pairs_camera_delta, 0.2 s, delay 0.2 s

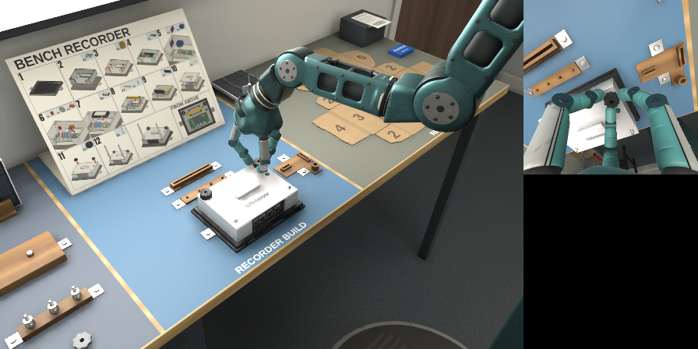R -8 -29 986, -1 76 65, 97 18 -19, 24, tips 0 -20 151, 18 10 152, -17 10 151. Base. Camera 1486, 1 -76 -65

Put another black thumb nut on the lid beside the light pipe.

position x=+1 y=-1 z=-1 rotation rx=+0.0 ry=-11.4 rz=-10.5 grip=+1 thumb thumb_x=+0 thumb_y=-1 thumb_z=+1 index index_x=+1 index_y=+0 index_z=+0 middle middle_x=-1 middle_y=+0 middle_z=+0 | base forward=+0 left=+0 turn_left=+0.0
